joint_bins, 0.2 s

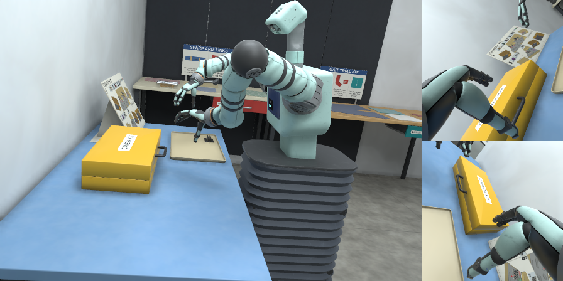R joints 64 99 -58 132 97 -39 23, 434 -235 197, 11 10 -99, 73 67 15, 81, tips 12 -11 103, 18 89 104, 3 90 105. L joints 111 68 -126 144 -4 -64 140, 425 88 168, 44 -32 -84, -66 53 -54, 81, tips 13 11 103, 18 -89 104, 4 -90 105. Torso joints 227. Base. Camera 452 1312 488, -9 -96 -28, -99 6 11

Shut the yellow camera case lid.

127 130 128 129 132 129 123 255 128 128 128 128 128 128 128 128 128 135 142 126 127 110 167 114 255 128 128 128 128 128 128 128 128 128 129 128 128 128
